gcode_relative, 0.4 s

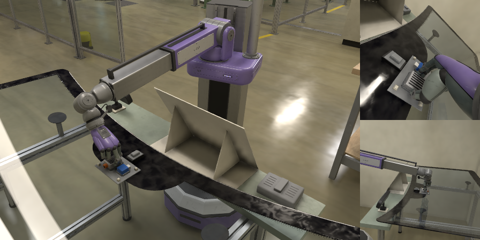R 805 -110 73, 1 0 -100, 31 95 1, 38, tips 16 16 122, 24 69 123, 7 69 123, -8 29 64, -17 31 57. Base. Camera 1525 491 808, -77 -36 -53, -42 91 1

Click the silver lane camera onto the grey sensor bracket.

G91 G1 X-0.2 Y-0.5 Z-4.9 A0.0 B0.0 C0.0 S23.3
